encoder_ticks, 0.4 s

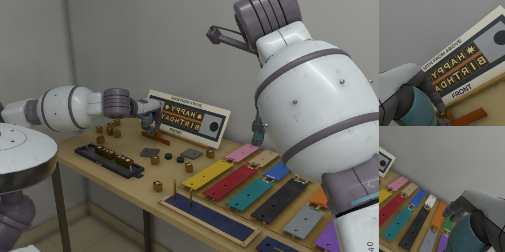R joints 163 62 -62 109 -88 110 -133, 651 -321 286, 0 0 -100, 100 0 0, 119, tips 21 -14 152, 30 130 154, 6 130 155. L joints 144 56 -83 117 41 -85 69, 879 264 48, 38 18 -91, -89 -18 -41, 4, tips 22 -40 153, 24 -75 155, 9 -54 93. Torso joints 79. Base. Camera 25 -616 562, 71 59 -38, 64 -77 1
3904,2751,1347,3292,1043,3297,530,119,21,-14,152,30,130,154,6,130,155,3691,2689,1108,3377,2509,1085,2836,4,22,-40,153,24,-75,155,9,-54,93,79,0,0,2048

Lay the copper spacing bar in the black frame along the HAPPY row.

3904,2751,1347,3291,1043,3297,530,119,21,-14,152,30,130,154,6,130,155,3683,2694,1090,3385,2491,1097,2853,0,22,-44,152,24,-69,153,9,-54,90,79,0,0,2048
